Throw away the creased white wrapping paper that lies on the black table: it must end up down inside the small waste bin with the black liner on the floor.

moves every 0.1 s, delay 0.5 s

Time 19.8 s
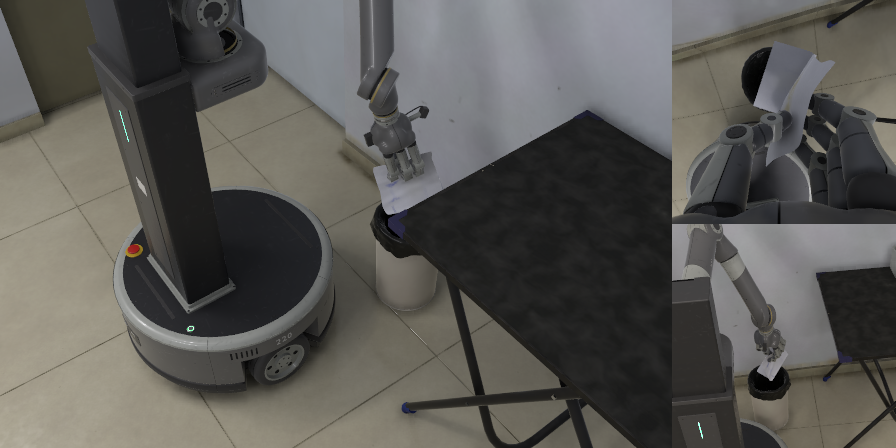C546 R531801596522597509536500407000t500499673i530523677m500521678r470501677e504647636

hold
hold
hold
R499506507498500500500
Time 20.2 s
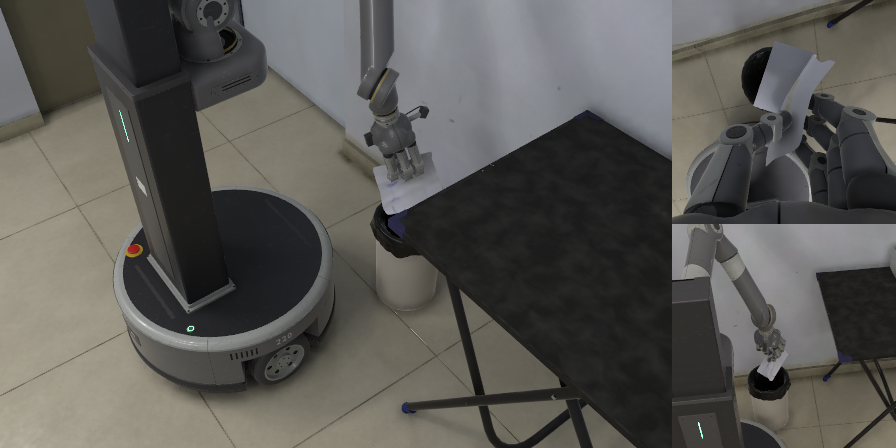C546 R532801596522597509536500407000t500499673i530523677m500521678r470501677e504647636

R498512514496500499500
R497516520495501499500
R498518520495501500500
R499520519495500500500
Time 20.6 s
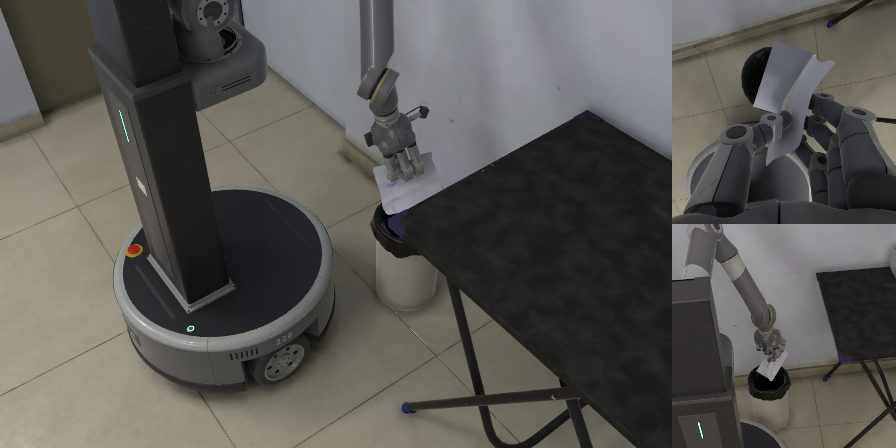C546 R532801596522597509536500407000t500499673i530523677m500521678r470501677e504647636

R499521517496500500500
R499521514e496519513
R499521509499501501500e501518505
R501522504500500502500e506516499
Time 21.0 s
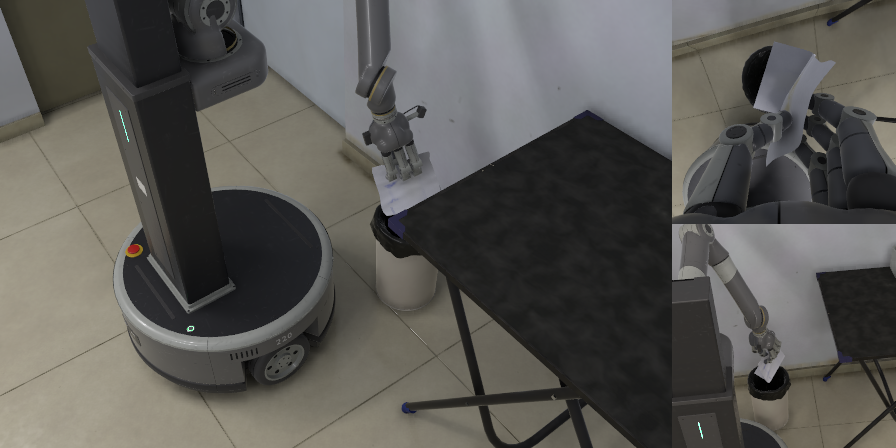C546 R531806603523597503535495406000t500499673i530523677m500521678r470501677e501651644

R501522501500500503500e511517491
R502522500500500504500
R503522499500500506500
R505521499501500506500
